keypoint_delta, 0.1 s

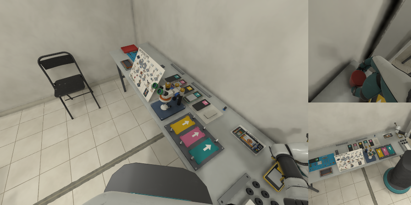R 771 694 135, 24 94 25, 71 0 -71, 40, tips 15 18 124, 23 73 125, 7 74 125, -9 41 57, -22 42 51. Base. Camera 723, 0 77 64, 100 1 0

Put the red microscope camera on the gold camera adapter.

R500480501510499489490499510t501510499i499495499m500496499r499501499l500500500 B500500500
